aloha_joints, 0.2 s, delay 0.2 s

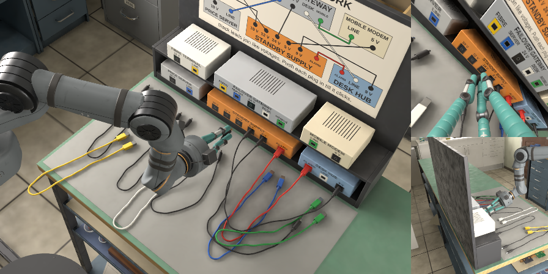R joints 20 40 91 96 96 88 -123, 635 -299 59, 94 1 -34, 34 1 94, 13. Torso joints 909. Base. Camera -139 -812 1257, 48 36 -80, 64 -77 4
[0.344, 0.693, 1.591, 1.681, 1.672, 1.543, -2.142, 0.10, 0.909, 0.000, 0.000, 0.000]

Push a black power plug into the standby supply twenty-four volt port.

[0.330, 0.670, 1.599, 1.640, 1.719, 1.522, -2.105, 0.00, 0.909, 0.000, 0.000, 0.000]
